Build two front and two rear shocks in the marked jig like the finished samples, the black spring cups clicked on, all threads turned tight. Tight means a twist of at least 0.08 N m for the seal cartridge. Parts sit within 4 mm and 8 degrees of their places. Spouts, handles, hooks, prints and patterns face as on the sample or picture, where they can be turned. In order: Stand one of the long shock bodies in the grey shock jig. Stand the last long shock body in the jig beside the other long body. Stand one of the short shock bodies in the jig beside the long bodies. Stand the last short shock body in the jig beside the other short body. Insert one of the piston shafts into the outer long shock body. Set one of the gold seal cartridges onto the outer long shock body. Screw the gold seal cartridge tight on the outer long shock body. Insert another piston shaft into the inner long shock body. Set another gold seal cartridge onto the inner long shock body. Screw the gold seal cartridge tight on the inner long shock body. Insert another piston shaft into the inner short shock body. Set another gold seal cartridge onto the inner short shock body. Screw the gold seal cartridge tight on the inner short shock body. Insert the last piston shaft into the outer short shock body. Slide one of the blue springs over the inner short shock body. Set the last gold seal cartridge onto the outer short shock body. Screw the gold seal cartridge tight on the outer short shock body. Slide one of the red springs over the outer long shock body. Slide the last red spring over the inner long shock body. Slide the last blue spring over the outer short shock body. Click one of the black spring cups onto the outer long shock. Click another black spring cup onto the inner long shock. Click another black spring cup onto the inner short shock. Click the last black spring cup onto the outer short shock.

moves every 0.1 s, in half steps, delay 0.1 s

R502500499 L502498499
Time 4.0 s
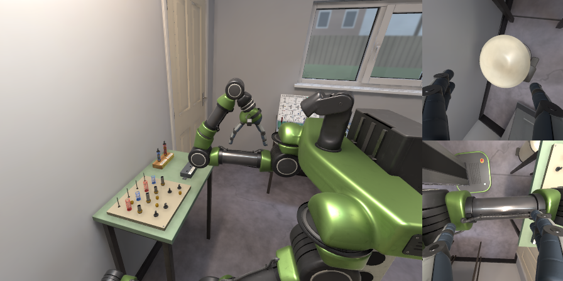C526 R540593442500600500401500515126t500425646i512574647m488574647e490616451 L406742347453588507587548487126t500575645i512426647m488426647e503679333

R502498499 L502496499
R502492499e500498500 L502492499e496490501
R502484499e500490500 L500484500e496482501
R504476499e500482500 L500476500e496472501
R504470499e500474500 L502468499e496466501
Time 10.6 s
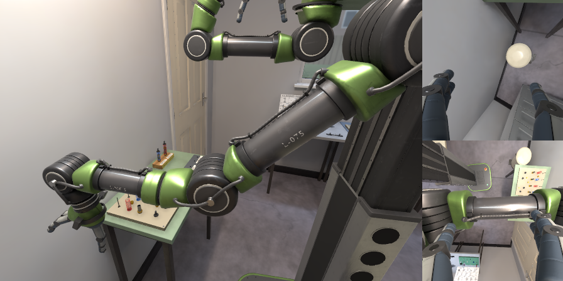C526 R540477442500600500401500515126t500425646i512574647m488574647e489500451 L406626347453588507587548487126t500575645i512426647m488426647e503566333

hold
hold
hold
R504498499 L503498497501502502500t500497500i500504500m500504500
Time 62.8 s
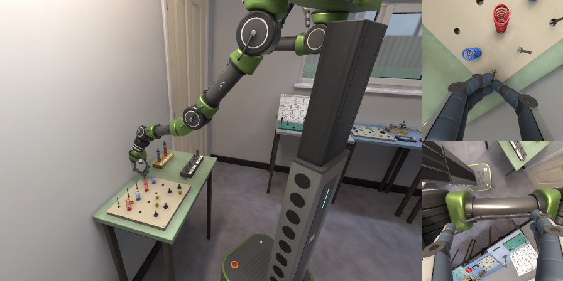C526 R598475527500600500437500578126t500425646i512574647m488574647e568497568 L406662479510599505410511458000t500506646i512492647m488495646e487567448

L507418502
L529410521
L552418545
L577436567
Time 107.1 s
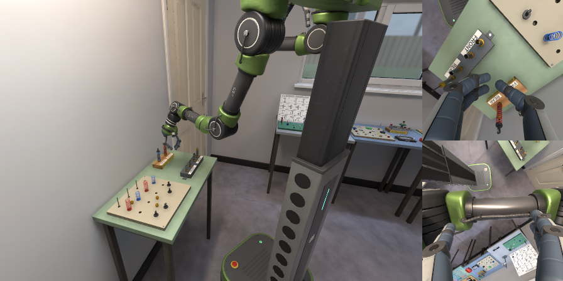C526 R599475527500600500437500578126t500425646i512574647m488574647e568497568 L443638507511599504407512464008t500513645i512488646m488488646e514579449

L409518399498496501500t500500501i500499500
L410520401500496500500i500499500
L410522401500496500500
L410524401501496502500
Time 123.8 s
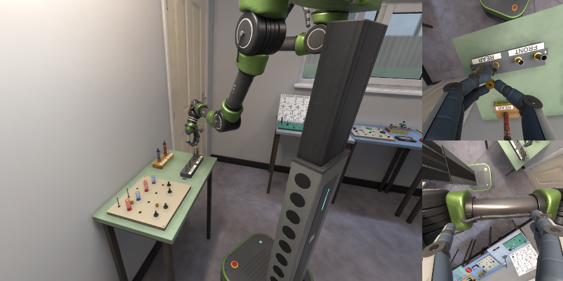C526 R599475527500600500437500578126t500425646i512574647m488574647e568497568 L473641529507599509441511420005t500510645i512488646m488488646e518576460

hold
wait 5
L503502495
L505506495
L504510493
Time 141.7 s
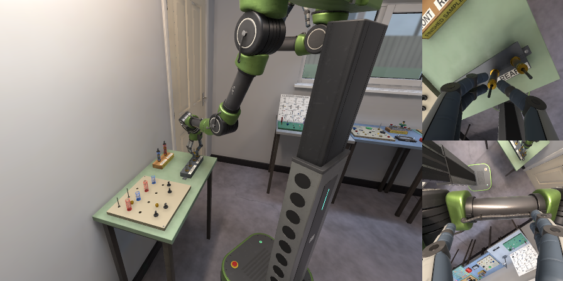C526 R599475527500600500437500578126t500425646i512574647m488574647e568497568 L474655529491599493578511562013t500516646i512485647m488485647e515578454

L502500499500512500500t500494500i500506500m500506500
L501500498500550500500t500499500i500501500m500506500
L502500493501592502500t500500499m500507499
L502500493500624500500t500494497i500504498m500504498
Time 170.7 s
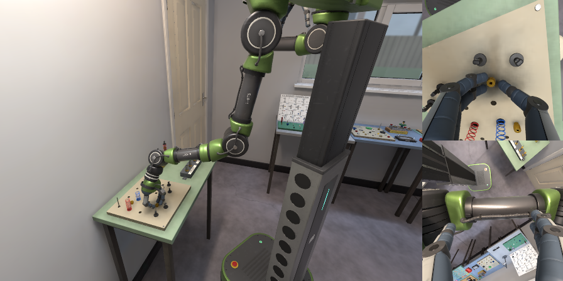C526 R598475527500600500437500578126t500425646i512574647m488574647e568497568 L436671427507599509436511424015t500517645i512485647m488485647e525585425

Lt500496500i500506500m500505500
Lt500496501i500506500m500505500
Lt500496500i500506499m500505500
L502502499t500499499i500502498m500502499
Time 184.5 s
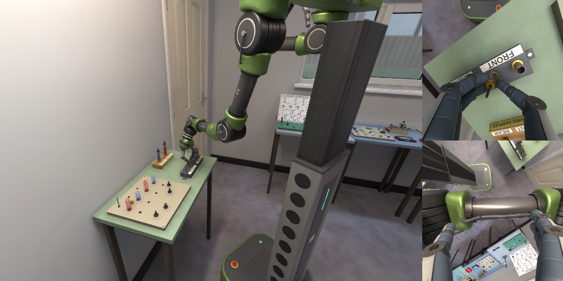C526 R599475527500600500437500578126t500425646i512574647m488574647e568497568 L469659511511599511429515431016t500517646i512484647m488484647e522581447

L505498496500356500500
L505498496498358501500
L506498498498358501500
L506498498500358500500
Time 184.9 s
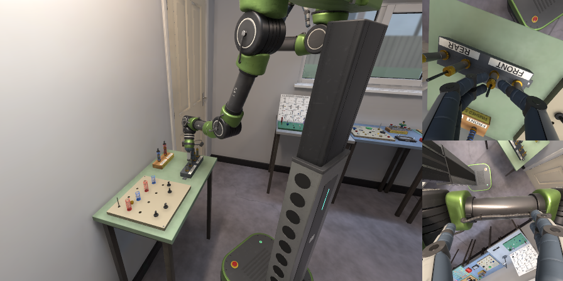C526 R599475527500600500437500578126t500425646i512574647m488574647e568497568 L469659511499599515507515401016t500517646i512484647m488484647e517579451

L504498501500356500500
L504498501500356500500
L504498501499356498500
L502500501502356499500
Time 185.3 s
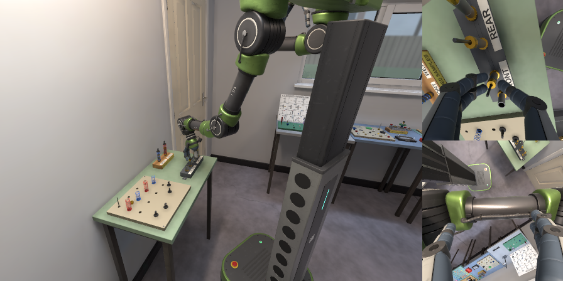C526 R599475527500600500437500578126t500425646i512574647m488574647e568497568 L470659512487599509579516441017t500517646i512484647m488484647e515579451

L502500501502356499500
L501498504502356499500
L501498502502356499500
L501498502502362499500t500496500i500503500m500504500
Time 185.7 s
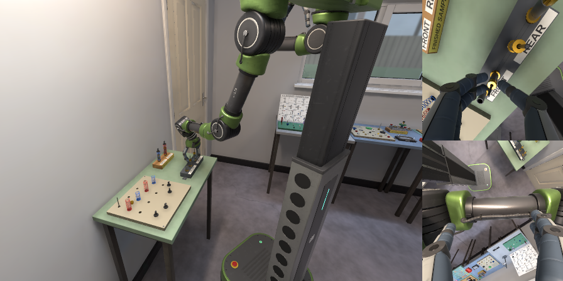C526 R599475527500600500437500578126t500425646i512574647m488574647e568497568 L470659512485599496596516523017t500517646i512484647m488484647e517580447

L502498499502402499500t500494500i500505500m500506500
hold
L502498499500492500500t500494500i500505500m500506500
L501498498500516500500t500499500i500500499m500506500
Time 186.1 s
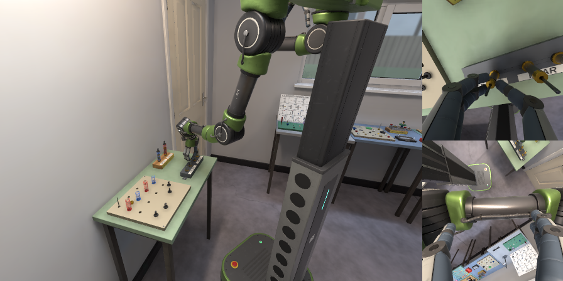C526 R599475527500600500437500578126t500425646i512574647m488574647e568497568 L470659512490599488564515576009t500513646i512487647m488488647e520582442

L501500498500556500500t500498499i500502499m500502499
L503500495500596500500t500494497i500504498m500503498
L502500493500626500500t500491496i500506498m500504497
L504498493499638498500
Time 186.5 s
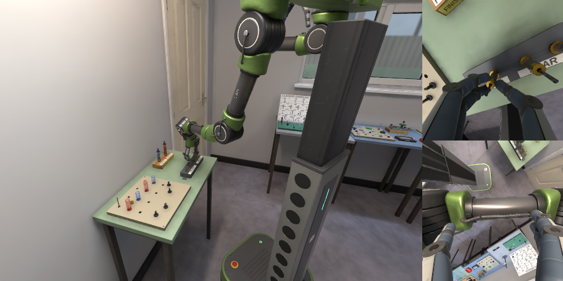C526 R599475527500600500437500578126t500425646i512574647m488574647e568497568 L470659512487599491582516556007t500512646i512487647m488490647e519581444

L502498493499642498500i500507498m500505498
L502498493499642498500t500492497i500508497
L500498494499642498500m500506498
L498498494498642499500i500508497
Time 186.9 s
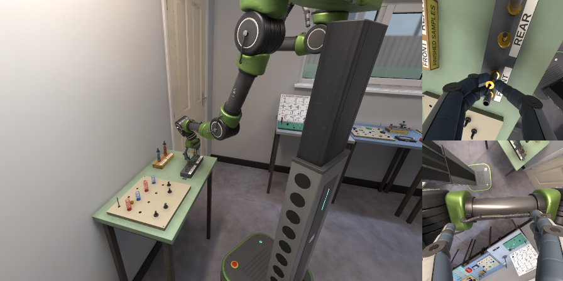C526 R599475527500600500437500578126t500425646i512574647m488574647e568497568 L470659512484599502598516487005t500511645i512487647m488490646e515579449

L498498494498642501500t500492497
L499498496498642501500
L499498496500642500500
L497498497498642499500
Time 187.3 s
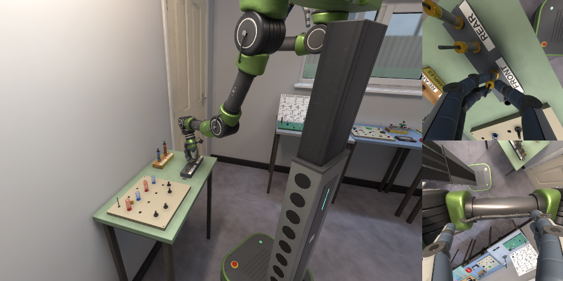C526 R599475527500600500437500578126t500425646i512574647m488574647e568497568 L469659511493599514545515412004t500511645i512488646m488491646e516579452

L497498497498642501500
L496498499498642501500
L496498501500642500500
L498500501498642501500
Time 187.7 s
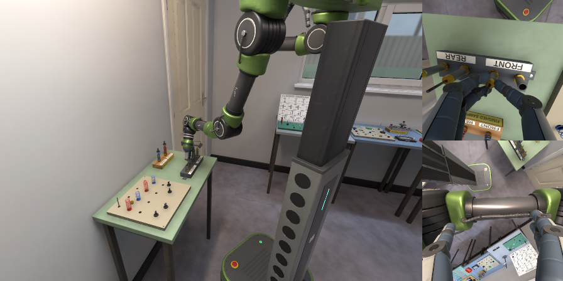C526 R599475527500600500437500578126t500425646i512574647m488574647e568497568 L469659511506599514463515408004t500510645i512488646m488492646e519580450

L499498502500642500500
L501498502500642500500
L501498502500642500500
L502500501502640501500
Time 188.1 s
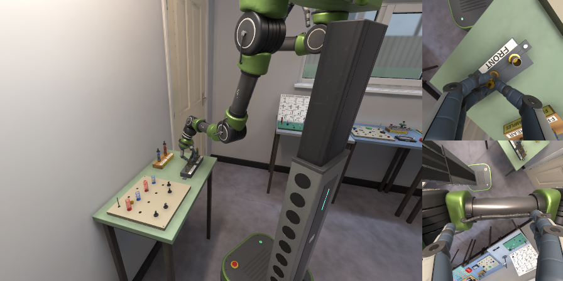C526 R599475527500600500437500578126t500425646i512574647m488574647e568497568 L468659512515599504407516468004t500510645i512488646m488492646e523582444

L502500501502638501500
L503498503502634501500
L501498502502600501500
hold
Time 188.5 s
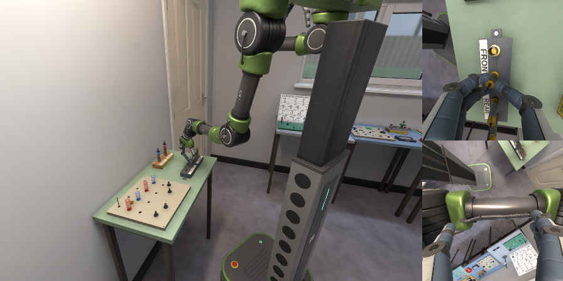C526 R599475527500600500437500578126t500425646i512574647m488574647e568497568 L469659512513599492414516548004t500510645i512488646m488492646e526584439

Lt500493497i500506498m500503498
L501500498500504500500t500494498i500505498m500502499
hold
Li500506498
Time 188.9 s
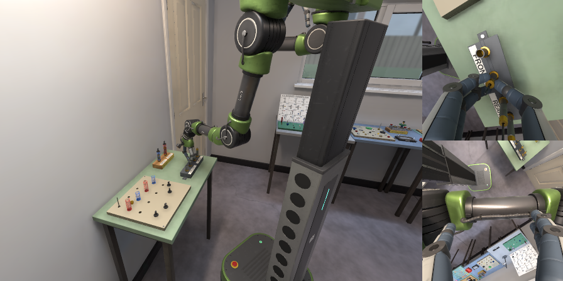C526 R599475527500600500437500578126t500425646i512574647m488574647e568497568 L468659512510599490427515567004t500510645i512487647m488492646e526584438

hold
L501498498
Lt500497499i500504499m500502500
L501498498501498498500t500499500i500501500m500501500
L501498498501480498500t500501500i500499500m500499500
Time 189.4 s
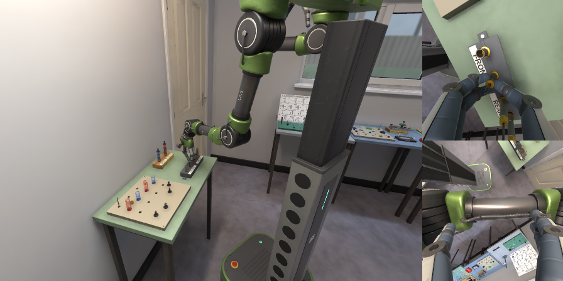C526 R599475527500600500437500578126t500425646i512574647m488574647e568497568 L468659512511599489427515567004t500510645i512487647m488491646e526584438

L501498496499440498500t500503500i500498500m500497500
L499498496500402500500t500504500i500496500m500496500
L498498494498374501500t500504500i500496500m500495500
L498498494501362502500
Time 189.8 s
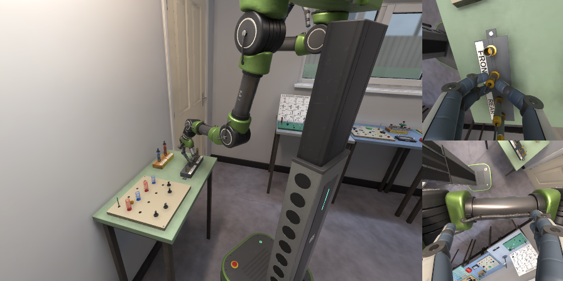C526 R599475527500600500437500578126t500425646i512574647m488574647e568497568 L469659512515599493412516544009t500513646i512484647m488489646e526584439

L499498496499358502500t500503500i500500499m500496500
L500500494499356502500
L501498496498356501500
L505498495500356500500i500501500
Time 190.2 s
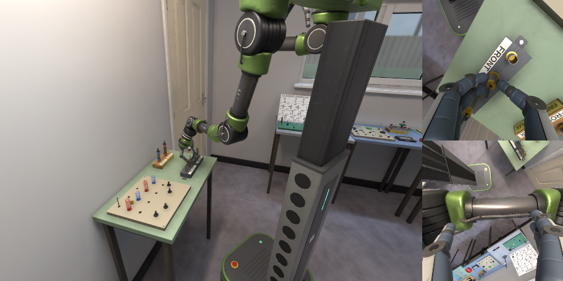C526 R599475527500600500437500578126t500425646i512574647m488574647e568497568 L468659511515599506408516463016t500517646i512483647m488485646e523582444

L505498495500356500500
L505498496498356501500
L505498496498358499500
L506496498498358499500
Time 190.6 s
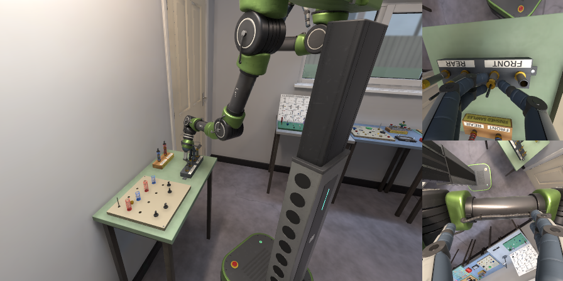C526 R599475527500600500437500578126t500425646i512574647m488574647e568497568 L469659511505599515469516406017t500518646i512483646m488484646e519580450

L505498496499358498500
L504498499499356498500
L504498499499356498500
L504498501498356499500
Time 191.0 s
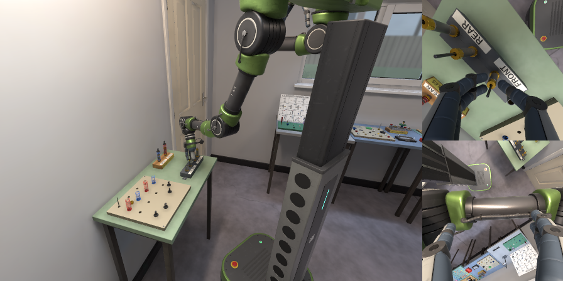C526 R599475527500600500437500578126t500425646i512574647m488574647e568497568 L469659511494599514541516410017t500518646i512484646m488484646e515579452

L505498503498356499500
L503500503499356498500
L503498503500356500500
L501498502500356500500
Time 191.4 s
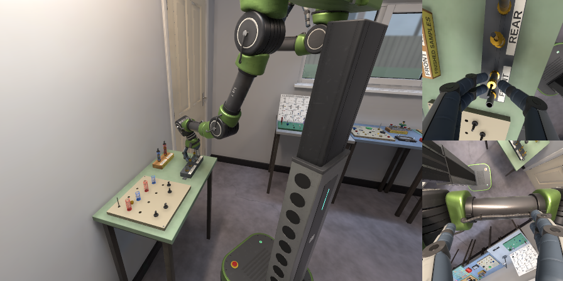C526 R599475527500600500437500578126t500425646i512574647m488574647e568497568 L470659512485599502598515484017t500518646i512484646m488484646e515579449

L501498502500358500500
L501498502502368499500t500495500i500505500m500504500
L502498499502412499500
L502498499502460499500t500495500i500505500m500504500
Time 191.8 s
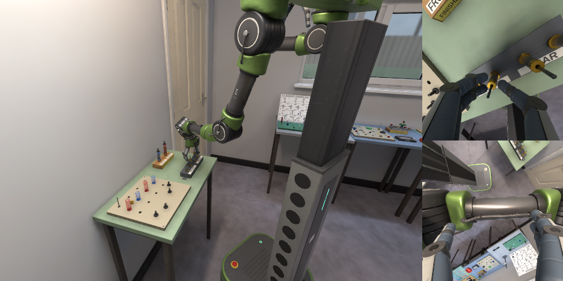C526 R599475527500600500437500578126t500425646i512574647m488574647e568497568 L469659512489599490576515563015t500517646i512484647m488484646e519581444

L501500498500496500500t500494500i500505500m500505500
L501500498500522500500t500499500i500505500m500505500
L503500495500564500500t500498499i500501499m500501499
L502500493500604500500t500495497i500503498m500502498
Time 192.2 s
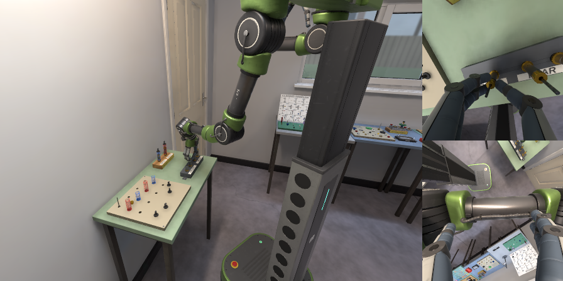C526 R599475527500600500437500578126t500425646i512574647m488574647e568497568 L470659513490599489567515573007t500512646i512489647m488488647e520582443

L502500493500630500500t500491496i500504498m500504498
L502498493502638499500t500491496i500506497m500505498
L502498493502642499500m500506498
L502498493500642500500i500507497
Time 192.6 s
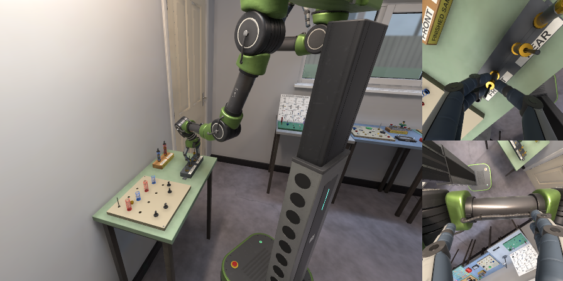C526 R599475527500600500437500578126t500425646i512574647m488574647e568497568 L470659512485599498598515514005t500511645i512489646m488489646e516580447

L500498494499642498500i500506498
L499498496498642499500
L499498496500642500500
L499498496500642500500
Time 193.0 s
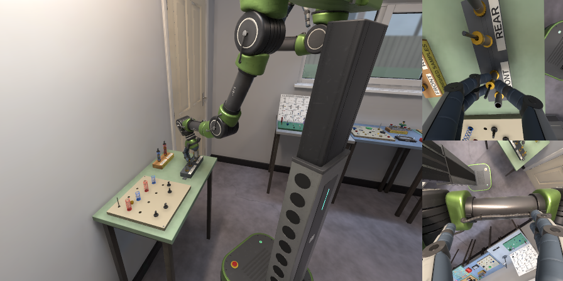C526 R599475527500600500437500578126t500425646i512574647m488574647e568497568 L469659511489599510575515435005t500511645i512489646m488489646e515578451

L497498497500642500500
L497498497498642501500
L497498497499642502500
L498498499501642502500
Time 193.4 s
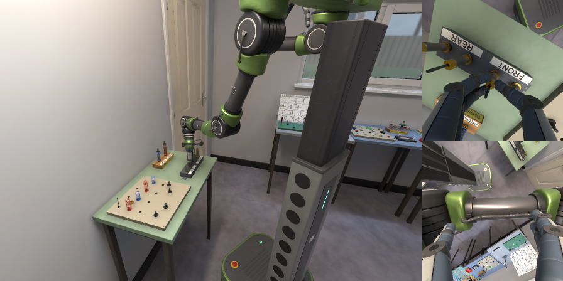C526 R599475527500600500437500578126t500425646i512574647m488574647e568497568 L469659511501599516500516401005t500511645i512489646m488489646e517579451

L496498501500642500500
L498500501500642500500
L499500502501642502500
L501498502501642502500
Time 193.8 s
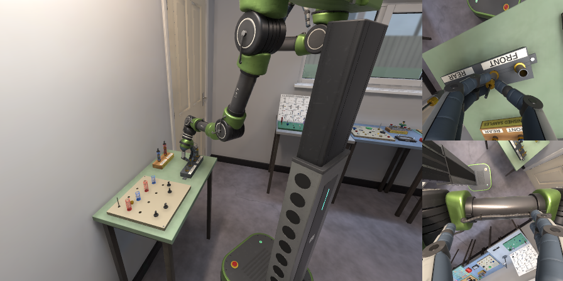C526 R599475527500600500437500578126t500425646i512574647m488574647e568497568 L468659512511599511433516428005t500511645i512489646m488489646e521581447

L501498502501640502500
L501498502502640501500
L502500501502638501500
L501498502502630501500
